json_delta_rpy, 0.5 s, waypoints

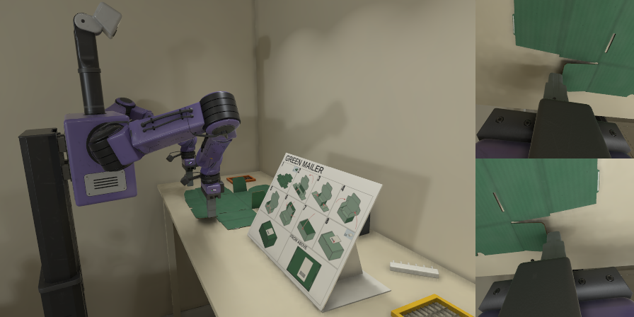R 386 -97 44, 2 9 -100, -14 -99 -9, 0. L 440 295 52, -1 -3 -100, -14 -99 3, 0. Base. Camera -21 -1144 476, 44 88 -21, 89 -45 -4

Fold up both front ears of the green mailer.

{"right": {"position": {"x": 1.6, "y": 11.5, "z": -24.0}, "rotation": {"roll": 15.0, "pitch": -2.0, "yaw": -0.2}}, "left": {"position": {"x": 0.7, "y": 3.5, "z": -38.1}, "rotation": {"roll": -15.5, "pitch": 1.9, "yaw": -0.3}}}
